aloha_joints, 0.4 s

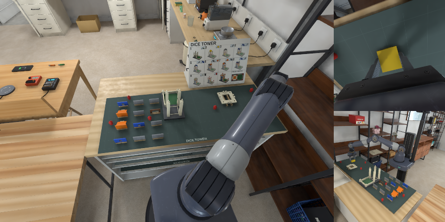R joints 55 79 28 0 73 40, 438 -543 27, -1 1 -100, -100 9 1, 53. Torso joints 530. Base. Camera 13 134 747, 58 -14 -80, -23 -97 0
[0.964, 1.384, 0.496, 0.002, 1.272, 0.693, 0.48, 0.530, 0.000, 0.000, 0.000]

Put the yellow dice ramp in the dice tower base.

[0.956, 1.332, 0.544, 0.001, 1.277, 0.702, 0.39, 0.530, 0.000, 0.000, 0.000]
